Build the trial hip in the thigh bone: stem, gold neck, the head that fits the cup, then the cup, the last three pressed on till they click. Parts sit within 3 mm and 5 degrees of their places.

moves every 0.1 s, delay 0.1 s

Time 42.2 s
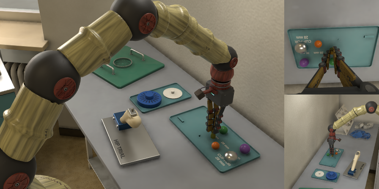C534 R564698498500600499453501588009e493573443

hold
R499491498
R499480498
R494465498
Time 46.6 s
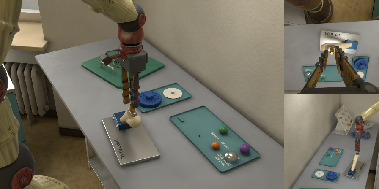C534 R492659486500600500453501588024e441535413

R529478498
R549489497
R560504497
R561517497500500500500
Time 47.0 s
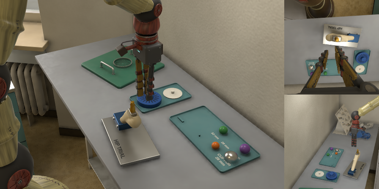C534 R507652485500600500453500588024e445535414

R557526496
R554531496
R552534496
R552535496
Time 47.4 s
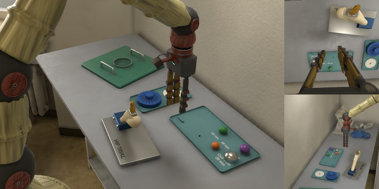C534 R531664485499600499453500588044e461542422

R553535497
R553535497
R547536497
R538536497
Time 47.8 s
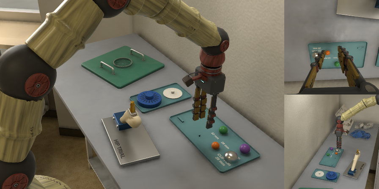C534 R554679484499600499453500588044e479554430

R524532497
R513526498
R504514499
hold
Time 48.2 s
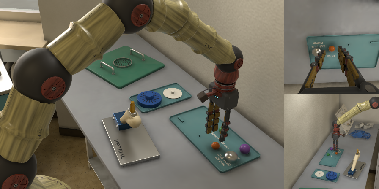C534 R564692483499600499453500588044e490564433

hold
hold
R501507499
R501515499
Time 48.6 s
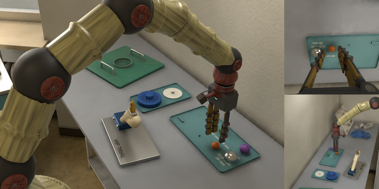C534 R564692483500600500453500588044e490565434

R500520498
R500518499
R499516498
R499513498501500500460
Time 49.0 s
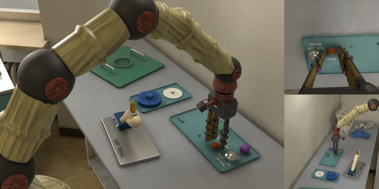C534 R564701483500600499453500588044e493569435

R499507498500500500460
R499501499500500500460
hold
hold
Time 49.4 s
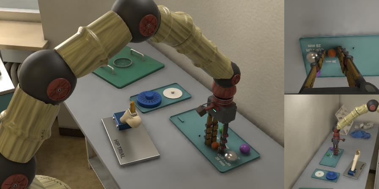C534 R564704483500600500453500588043e494571436

R500498498500500500460
hold
hold
hold
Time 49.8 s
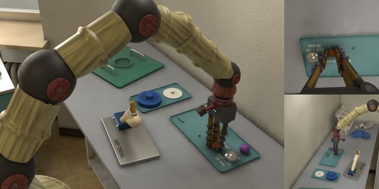C534 R564704483500600499453500588026e494571436

hold
hold
hold
R499496499
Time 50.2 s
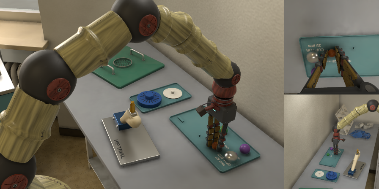C534 R564704483500600499453500588025e494571436

R499486499
R498473499
R491459499
R481452499
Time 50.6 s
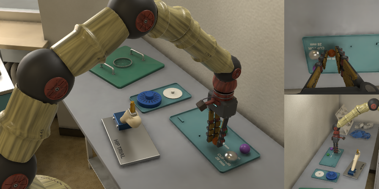C534 R563697483500600500453500588025e492568435

R469451500500500500500
R459454501
R453458501
R451460501
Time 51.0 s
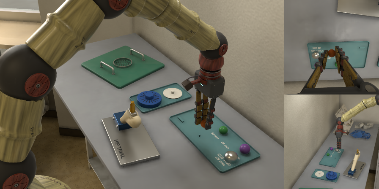C534 R549677484501600500453500588025e479555430

R451461500
R451461500
R450462501
R449465501
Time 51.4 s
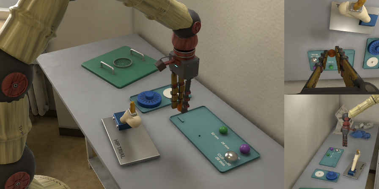C534 R529661485501600500453501588025e462543423

R450472501
R452480500
R454488500
R456494500
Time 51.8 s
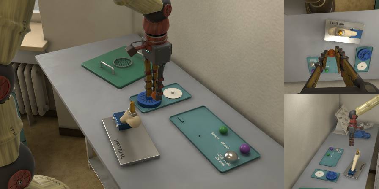C534 R508651486501600500453501588025e447536415

R463498500
R472500500
R484500500
hold
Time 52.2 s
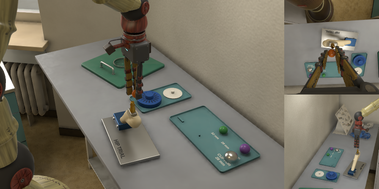C534 R494651486501600500453501588025e440534411

hold
hold
R496503497
R493508496
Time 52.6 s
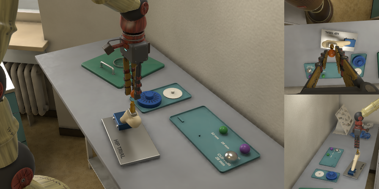C534 R494651486500600500453500588025e440534411

R494510496
R497508497
R499507498
R499507498
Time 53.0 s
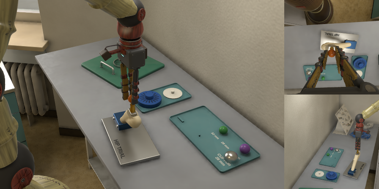C534 R492656486500600500453500588025e440534411

R499508498
R499511498
R499514498
R499515498
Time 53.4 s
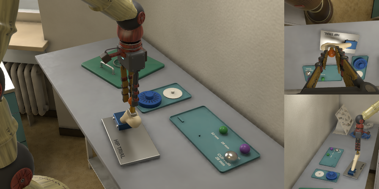C534 R492657486500600500453500588025e440534412

R499515498
hold
hold
R499505498
R499500498500500501515
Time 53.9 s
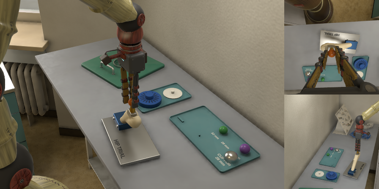C534 R492659486501600500453500588025e441535413

R499499498
hold
hold
hold
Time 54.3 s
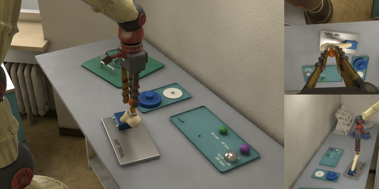C534 R492659486500600500453500588026e441535413

hold
hold
hold
R500496498
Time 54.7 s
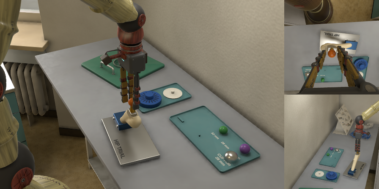C534 R492659486500600500453500588040e441535412

R500485499
R504474498500499500518
R522472495500496499500
R542480491500492500500
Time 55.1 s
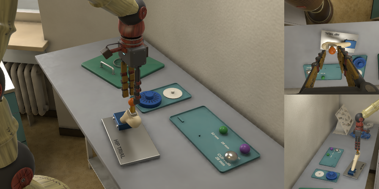C534 R493652485500600500452500588040e439534410

R556495489500487500500
R561509489500483500500
R560521488500480499500
R557527488500478499500
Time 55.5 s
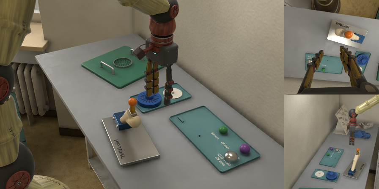C534 R517652481499600500435499576058e448536414

R555530487500477499500
R555531488500476498500
R555532488500476498500
R555532488500477498500
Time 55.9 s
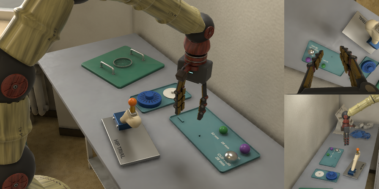C534 R541665477499600500414499550058e465544421

R556532488500478498500
R555532489500479499500
R548533490501482499500
R540535492501486498500
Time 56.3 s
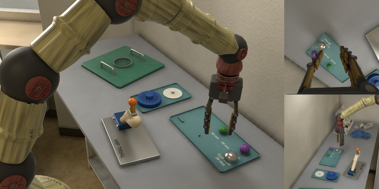C534 R564679472498600500402499522058e484556425

R526532494500492498500
R514525496
R505514498
hold
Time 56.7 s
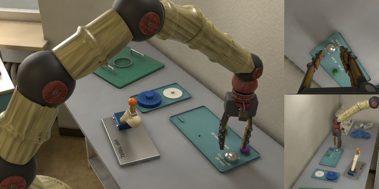C534 R574692470499600499401499512058e495566427

hold
hold
R500507498500495500504
R501515498500492500500
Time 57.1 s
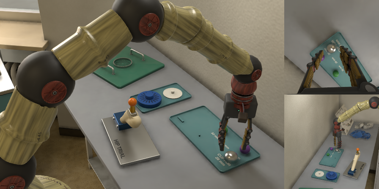C534 R574692470500600500401500511058e495567428

R501520498500493500500
R500519499
R498518498
R499514498501500499460
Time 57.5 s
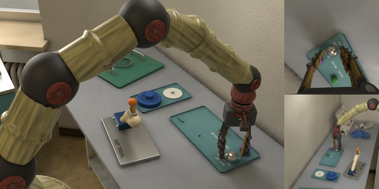C534 R575701470500600499400500503062e498571429

R499507499501500499460
R499501499500500500460
R499498499500500500460
R500498499500500500460
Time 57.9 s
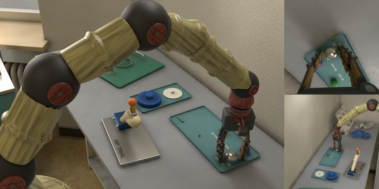C534 R575704470500600500400500503056e499573430

R500498498500500500460
R500498499500500500460
R499498499501500500490
R499498499501500500490
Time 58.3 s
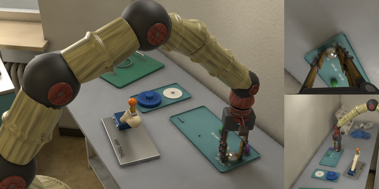C534 R575704470500600500400500503044e499573430

R499498498500500500490
R500496498
R499486499
R498473500
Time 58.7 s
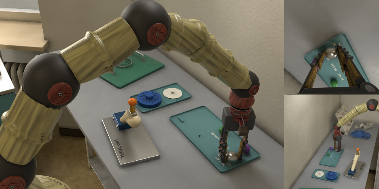C534 R575704470500600500400500503044e499573429

R490459501
R480452502
R467453506
R457458509
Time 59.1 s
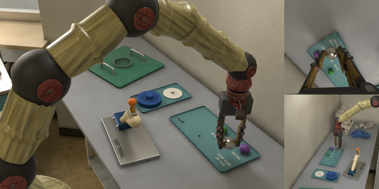C534 R569687471501600500400501503044e492563427

R451462510
R449464510
R449465510
R449465510
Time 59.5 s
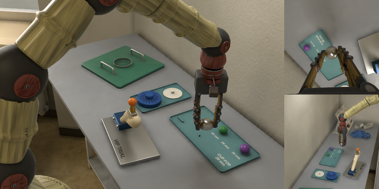C534 R549672476501600500400501503044e475550424

R449464510
R448465510
R447466511
R447469511
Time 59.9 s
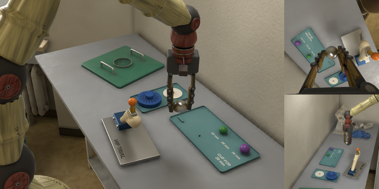C534 R527657481501600500400501503044e459541419

R450475510
R453483509
R455491509
R457495509
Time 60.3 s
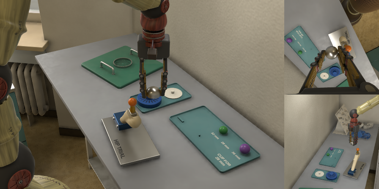C534 R507648486501600500400501503044e446535413

R464498507
R472500504
R485500502
hold
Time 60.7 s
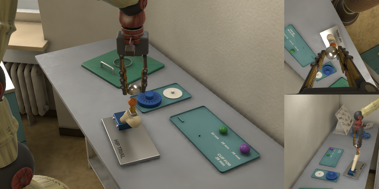C534 R493648489501600500400501503044e439534411

hold
hold
R498504492
R497510487
